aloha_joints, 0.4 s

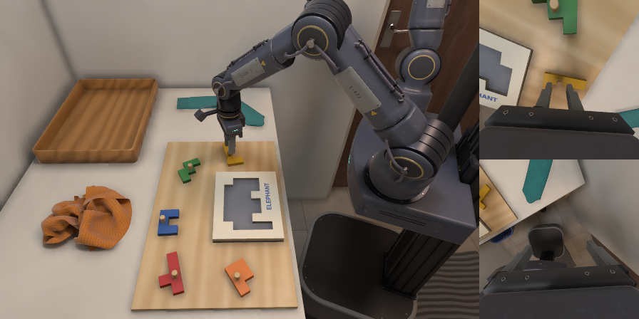R joints -4 8 11 100 -21 78 21, 396 -205 295, 0 0 -100, 0 -100 0, 110. L joints -16 51 -13 84 -13 49 57, 539 141 65, 0 0 -100, 65 -76 -1, 29. Torso joints 518. Base. Camera 236 825 735, 26 -67 -70, -93 -37 0
[-0.281, 0.888, -0.230, 1.473, -0.230, 0.856, 0.991, 0.26, -0.066, 0.144, 0.197, 1.751, -0.374, 1.360, 0.363, 1.00, 0.518, 0.000, 0.000, 0.000]

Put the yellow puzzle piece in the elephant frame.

[-0.265, 0.918, -0.227, 1.472, -0.227, 0.819, 0.985, 0.26, -0.066, 0.144, 0.197, 1.750, -0.374, 1.360, 0.363, 1.00, 0.518, 0.000, 0.000, 0.000]
